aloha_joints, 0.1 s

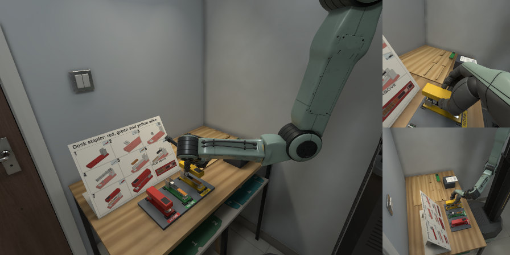R joints -45 1 92 -45 -103 135, 475 146 883, 43 -2 -90, 2 -100 3, 25, tips 20 34 148, 30 78 150, 8 78 149, -13 52 68. Torso joints 787. Base. Camera -30 630 1383, 66 -63 -41, -70 -71 -2
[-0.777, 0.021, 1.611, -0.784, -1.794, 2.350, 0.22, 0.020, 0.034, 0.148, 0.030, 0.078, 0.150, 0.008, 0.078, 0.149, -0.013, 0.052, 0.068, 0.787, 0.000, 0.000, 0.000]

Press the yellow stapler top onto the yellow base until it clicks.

[-0.785, 0.023, 1.585, -0.771, -1.782, 2.373, 0.09, 0.024, 0.069, 0.135, 0.028, 0.060, 0.144, 0.007, 0.061, 0.142, -0.013, 0.052, 0.068, 0.787, 0.000, 0.000, 0.000]
